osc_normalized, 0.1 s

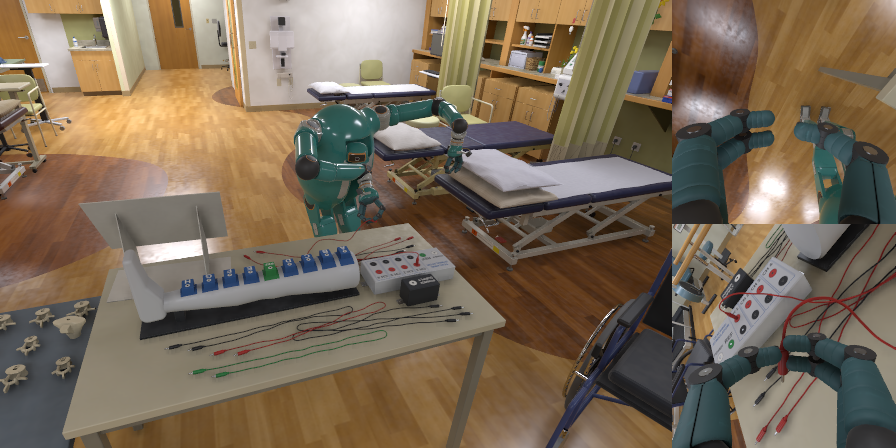R 472 -244 139, 67 -40 -62, -73 -45 -50, 2, tips 0 -11 129, 12 8 130, -12 9 130. L 443 343 196, 0 0 -100, 1 -100 0, 18, tips 0 18 129, 12 -17 131, -12 -17 131. Base. Camera 1408 -1298 912, -65 59 -49, 66 75 2

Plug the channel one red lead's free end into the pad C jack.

[0.021, -0.132, 0.053, -0.135, -0.085, 0.034, 1.00, 0.000, 0.000, 0.000, 0.000, 0.000, 0.000, 0.000, 0.000, 0.000, 0.000, 0.000, 0.000, 0.000, 0.000, 0.000, 0.71, 0.000, 0.000, 0.000, 0.000, 0.000, 0.000, 0.000, 0.000, 0.000, 0.000, 0.000, 0.000]
